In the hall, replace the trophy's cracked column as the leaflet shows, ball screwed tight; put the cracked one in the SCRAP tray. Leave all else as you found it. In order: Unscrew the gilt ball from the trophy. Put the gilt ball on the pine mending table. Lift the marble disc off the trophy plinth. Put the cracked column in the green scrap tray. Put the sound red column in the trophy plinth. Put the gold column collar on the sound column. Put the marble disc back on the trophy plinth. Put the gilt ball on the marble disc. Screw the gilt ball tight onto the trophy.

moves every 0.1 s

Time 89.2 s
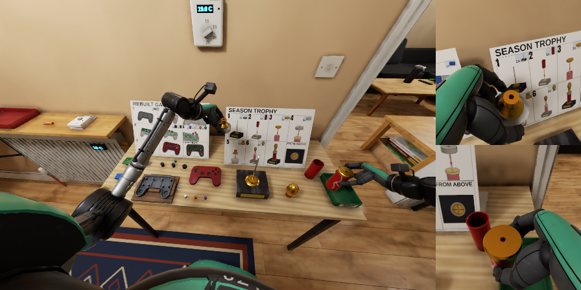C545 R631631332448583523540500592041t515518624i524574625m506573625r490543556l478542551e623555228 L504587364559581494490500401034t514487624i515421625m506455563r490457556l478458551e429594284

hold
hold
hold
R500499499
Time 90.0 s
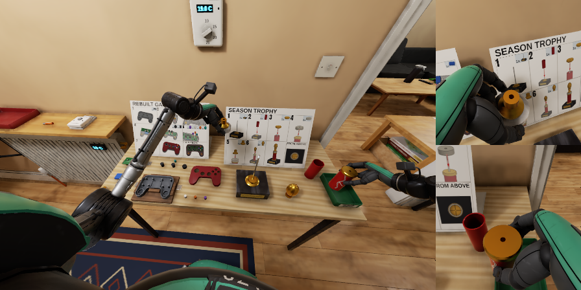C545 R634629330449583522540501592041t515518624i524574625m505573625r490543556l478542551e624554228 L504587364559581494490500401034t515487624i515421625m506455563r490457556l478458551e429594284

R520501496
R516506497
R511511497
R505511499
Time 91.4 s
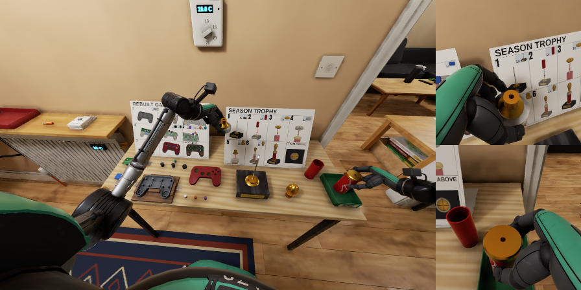C545 R640634329449583523540500592041t515518624i524574625m505573625r490543556l478542551e622559230 L504587364559581494490500401034t515487624i515421625m506455563r490457556l478458551e428594284

R501506500
R500507500
R499507500
R500507500
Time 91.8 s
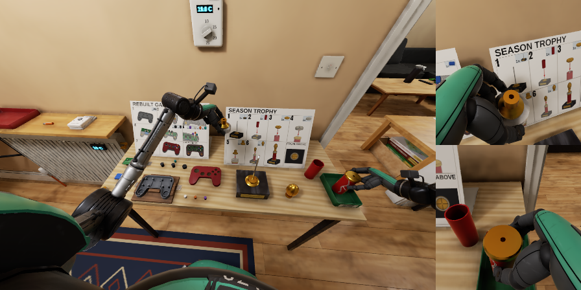C545 R640636329448582523540500592041t515518624i524574625m505573625r490543556l478542551e621561231 L504587364559581494490500401034t515487624i515421625m506455563r490457556l478458551e428594284

R501506499t500515498i498491499m501493498e498505498
R500505500
R500505500
R500504501
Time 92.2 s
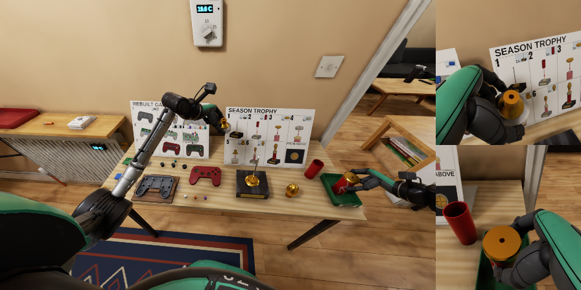C545 R640638329448582523540500592041t514518625i524573626m506573625r490543556l478542551e620564231 L504587364559581494490500401034t515487624i515421625m506455563r490457556l478458551e428594284

R500504500
R500503499
R500504499
R500505499
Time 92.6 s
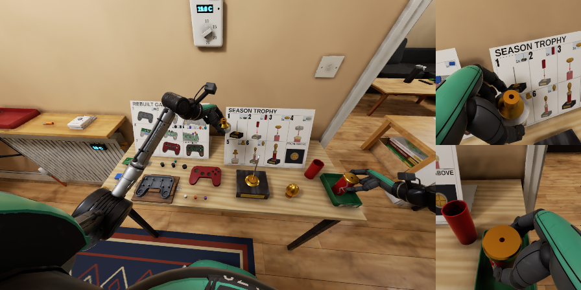C545 R640639330448582523540500592041t515518625i524573626m507573625r490543556l478542551e620564231 L504587364559581494490500401034t515487624i515421625m506455563r490457556l478458551e429594284

R500501500
hold
hold
hold
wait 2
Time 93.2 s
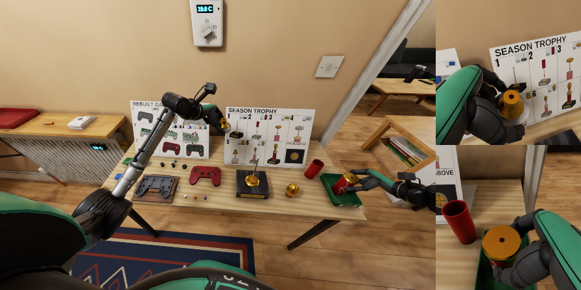C545 R640639329448582523540500592041t515518625i524573626m507573625r490543556l478542551e620564231 L504587364559581494490500401034t515487624i515421625m506455563r490457556l478458551e428594284

Rt501515497i499493498m500494498
Rt500507499i500496499m500497499
Rt500499500i500500501m500500501
Ri500501500m500501500
Rt500499500i500502500m500502500
Rt500498500m500502500
Rt500497500i500503500m500503500
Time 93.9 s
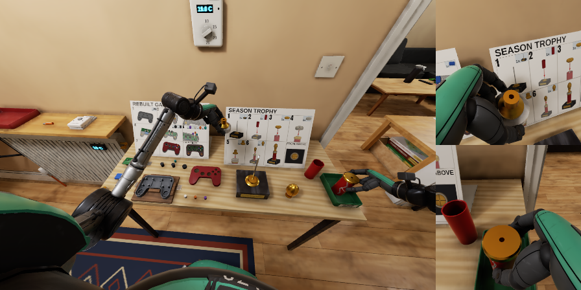C545 R640639329448582523540500592046t515515625i524576626m507576625r490543556l478542551e620564231 L504587364559581494490500401034t515487624i515421625m506455563r490457556l478458551e428594284

Rt500492500i500509500m500508500r500499502l500499501
Rt500489500i500514500m500513500r500498506l501498506
Rt500486500i500516500m500516500r500499504l500499504
Rr500497504l500499503
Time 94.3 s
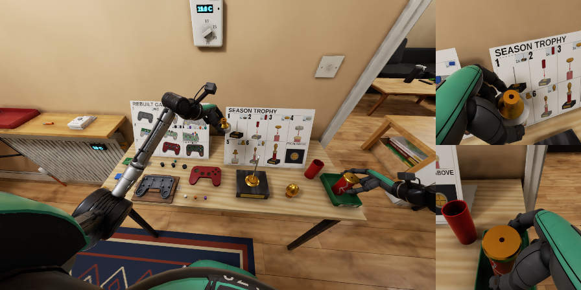C545 R640639329448582523540500592075t515502625i524592626m507591626r490541560l478540555e620564231 L504587364559581494490500401034t515487624i515421625m506455563r490457556l478458551e428594284

Ri500505499r500498504l500500502
hold
Rl501500502
Rr500501502
R502498499l500500502
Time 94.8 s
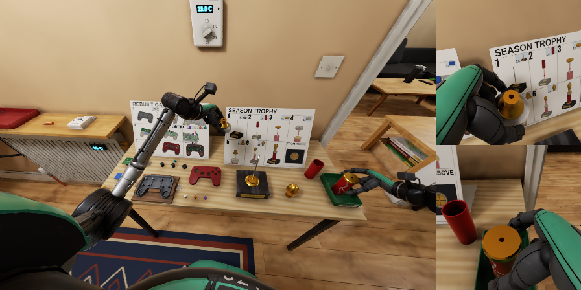C545 R640639329448582523540500592082t515498625i524595625m507594625r490539565l479539558e620564231 L504587364559581494490500401034t515487624i515421625m506455563r490457556l478458551e428594284

R505493497l500500502
R511484495
R516475493
R517468497
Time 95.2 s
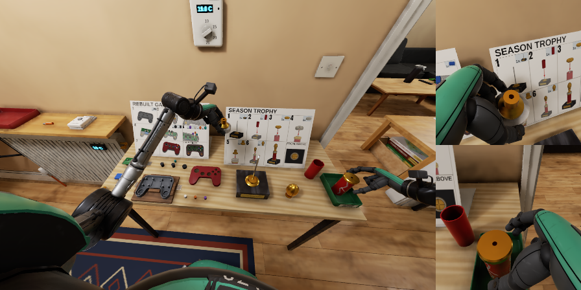C545 R643634328448582523540500592082t515498625i524595625m507594625r490540566l478539559e621561229 L504587364559581494490500401034t515487624i515421625m506455563r490457556l478458551e428594284

R514465504500498500500
R502470516500496500500
R486479530500495500500
R470493538500494500500
